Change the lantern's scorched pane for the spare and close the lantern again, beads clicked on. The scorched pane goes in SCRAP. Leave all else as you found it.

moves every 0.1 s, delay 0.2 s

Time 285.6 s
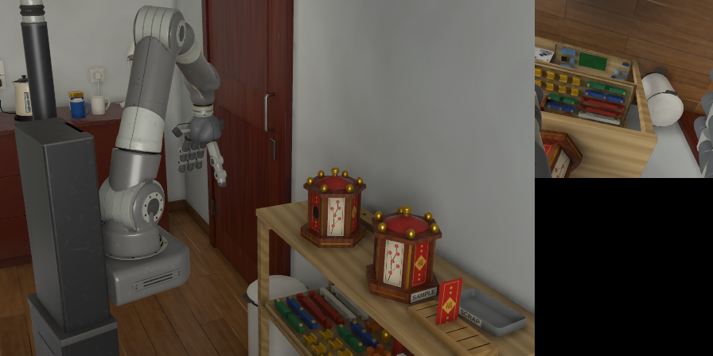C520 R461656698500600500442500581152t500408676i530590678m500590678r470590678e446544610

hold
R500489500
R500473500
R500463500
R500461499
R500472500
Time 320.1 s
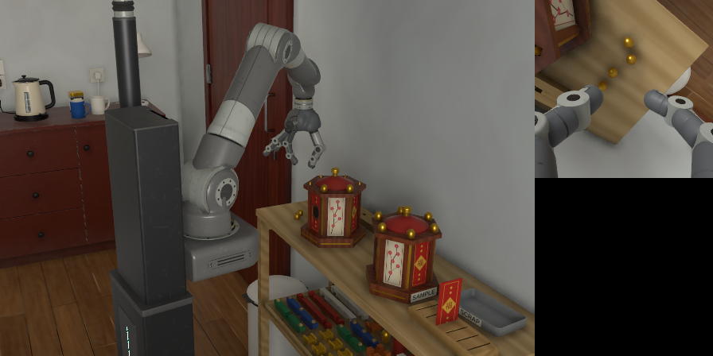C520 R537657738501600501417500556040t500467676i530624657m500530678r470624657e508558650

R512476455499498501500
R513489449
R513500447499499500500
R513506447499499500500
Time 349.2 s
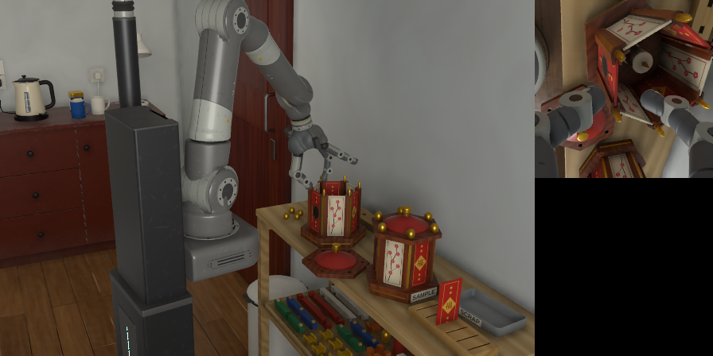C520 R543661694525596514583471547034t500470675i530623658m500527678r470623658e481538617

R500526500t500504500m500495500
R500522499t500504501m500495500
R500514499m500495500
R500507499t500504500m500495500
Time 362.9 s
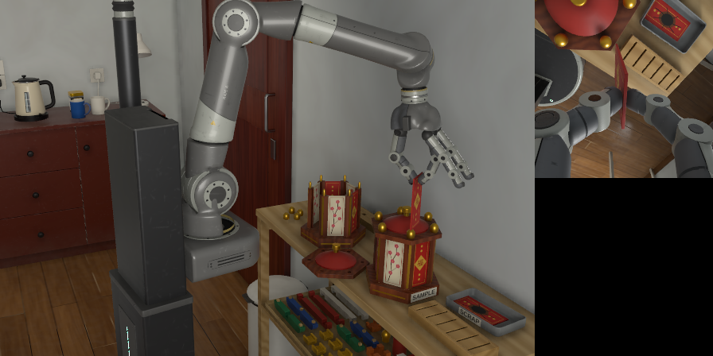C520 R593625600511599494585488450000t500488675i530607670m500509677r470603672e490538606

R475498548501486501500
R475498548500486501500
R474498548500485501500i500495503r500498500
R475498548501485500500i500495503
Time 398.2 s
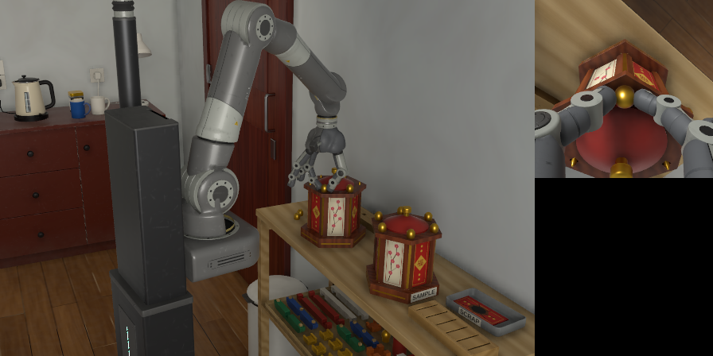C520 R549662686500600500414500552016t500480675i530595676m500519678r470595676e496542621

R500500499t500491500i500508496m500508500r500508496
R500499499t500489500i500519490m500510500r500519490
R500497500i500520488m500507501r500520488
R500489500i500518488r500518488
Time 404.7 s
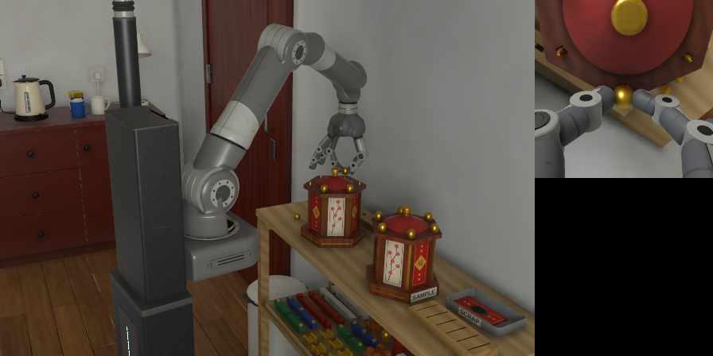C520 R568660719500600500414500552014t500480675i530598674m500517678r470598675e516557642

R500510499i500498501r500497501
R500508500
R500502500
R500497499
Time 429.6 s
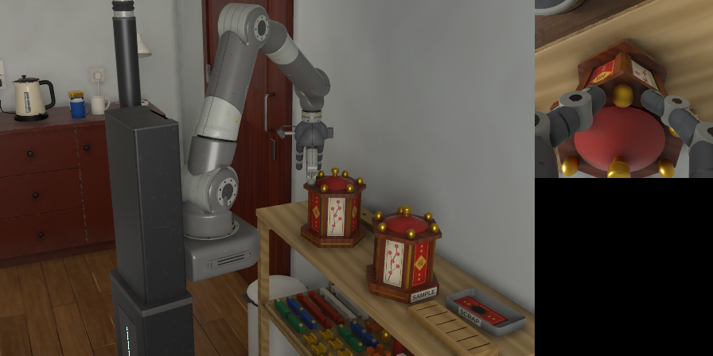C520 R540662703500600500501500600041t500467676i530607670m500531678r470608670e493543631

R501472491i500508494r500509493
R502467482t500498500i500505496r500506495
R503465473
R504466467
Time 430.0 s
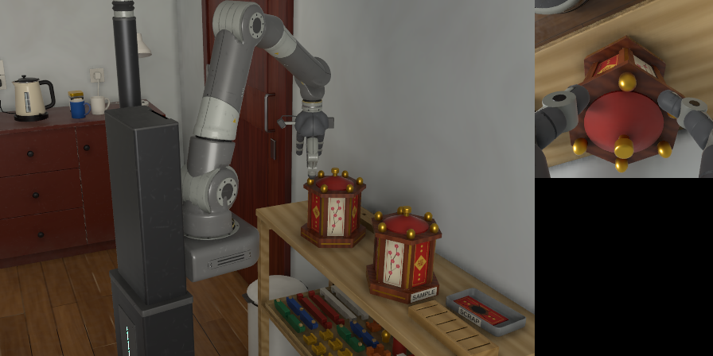C520 R540654702501600500501500600067t500454675i530622659m500545678r470621660e490542627

R504469466r500502498
R504473469i500501499
R502485482
R501496495r500504497
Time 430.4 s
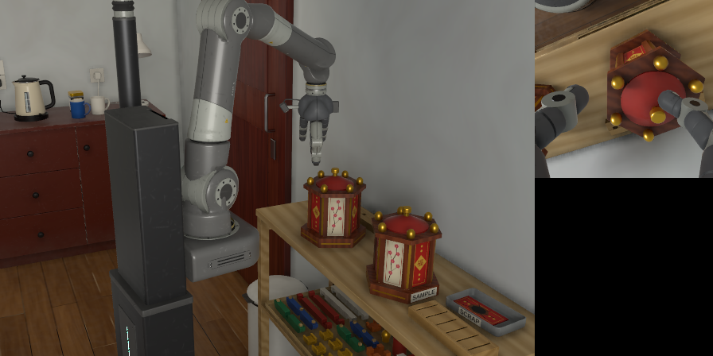C520 R542637687501600501501499600069t500453675i530624658m500545678r470622659e482538615

Ri500502498
Rr500502498
R500500499
hold
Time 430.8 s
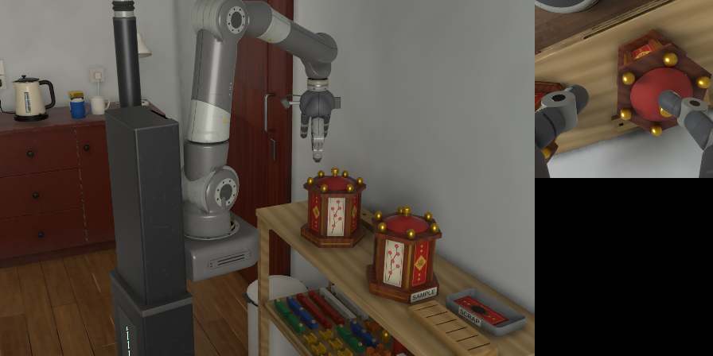C520 R542635684500600500501500600069t500453675i530623658m500545678r470624657e480537612

hold
hold
hold
hold
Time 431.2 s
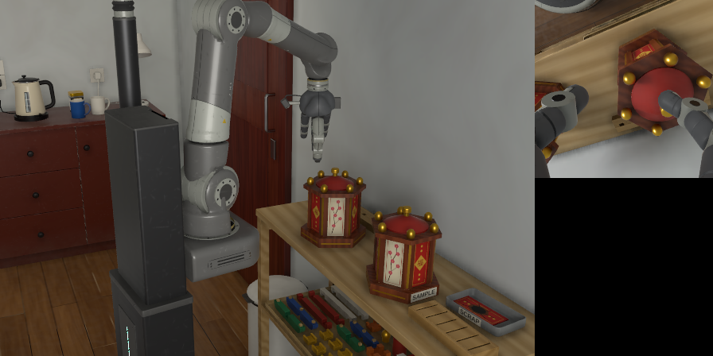C520 R542635684500600500501500600069t500453675i530623659m500545678r470625657e480537612

hold
hold
hold
hold
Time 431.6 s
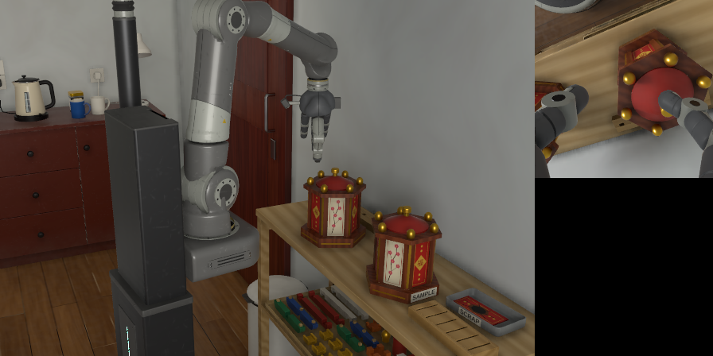C520 R542635684500600500501500600069t500453675i530623659m500545678r470625657e480537612

done
